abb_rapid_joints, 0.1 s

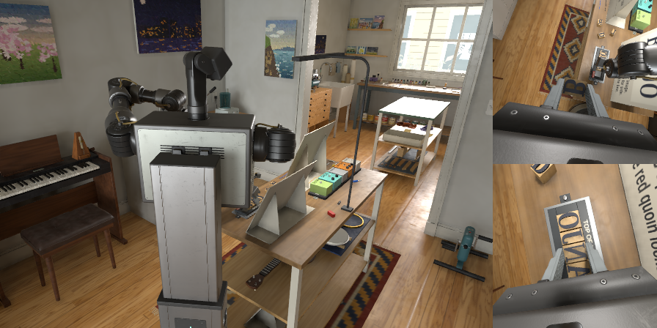R joints 76 2 -124 67 -60 -28 14, 610 -150 39, 40 -26 -88, -54 -84 0, 41. L joints 107 28 -98 130 -70 -21 -20, 509 106 364, 48 -28 -83, -50 -87 0, 41. Torso joints 880. Base. Camera -956 -242 893, 92 8 -38, 9 -100 1
T_ROB_R: MoveAbsJ [76.3,2.1,-124.3,66.9,-59.6,-28.1,13.6], vmax, fine, tool0;
T_ROB_R: g_MoveTo 40.6;
T_ROB_L: MoveAbsJ [106.7,28.4,-97.6,129.8,-70.0,-20.7,-19.7], vmax, fine, tool0;
T_ROB_L: g_MoveTo 40.6;
Set_torso [880.0];
Set_base [0.0,0.0,0.0];

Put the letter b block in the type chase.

T_ROB_R: g_MoveTo 57.6;
T_ROB_L: g_MoveTo 30.7;
Set_base [-0.1,0.0,0.0];
